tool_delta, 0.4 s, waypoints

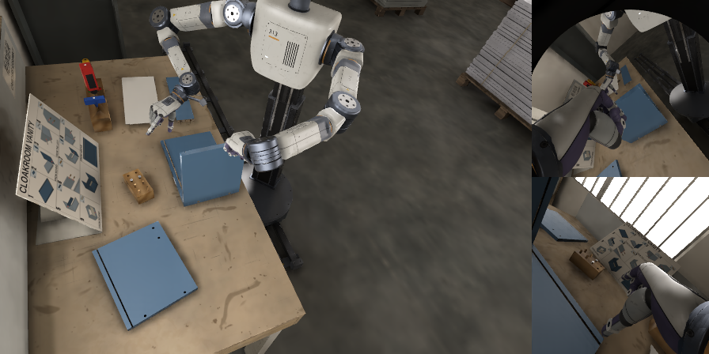R -269 925 946, -27 89 -36, -54 -45 -71, 70, tips 15 -12 123, 15 101 125, 6 44 74, -10 40 66, -21 39 60. L 48 718 664, -8 98 19, 39 20 -90, 0, tips 24 -47 81, 17 -50 125, 6 -44 79, -10 -39 71, -23 -38 63. Base. Camera 1888, 13 76 63, 99 -16 0

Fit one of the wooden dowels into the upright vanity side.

R518521516505502493482t500513501i500489500m500500500r500500500l500500500 L499507504497498490500t497503499i500502499m500500495r500499496l501500496
